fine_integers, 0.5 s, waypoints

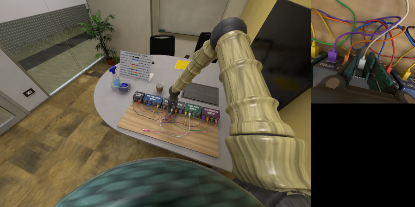R 741 -250 66, 0 0 -100, 46 89 0, 21. Camera 128 -12 886, 65 -10 -75, -15 -99 0
74130,-24986,6580,-7418,-30519,59,2053

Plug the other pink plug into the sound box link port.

73401,-24245,8796,-6898,-30698,59,2306
